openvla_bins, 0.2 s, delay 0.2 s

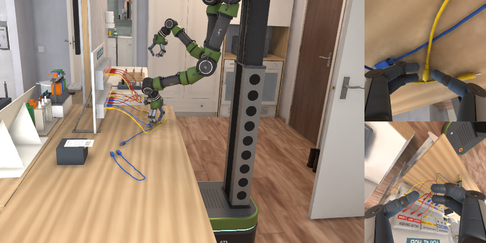R -183 -440 2250, -23 97 2, 83 21 -52, 20, tips 0 -19 130, 12 18 131, -12 18 131. L -145 5 1952, 2 97 24, 51 -22 83, 21, tips 0 19 129, 12 -18 130, -12 -19 131. Base. Camera 1429, 5 -95 -31

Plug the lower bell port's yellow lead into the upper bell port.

128 128 128 128 128 128 41 128 128 128 128 128 128 128 128 128 128 128 128 128 128 127 43 128 128 128 128 128 128 128 128 128 128 128 128
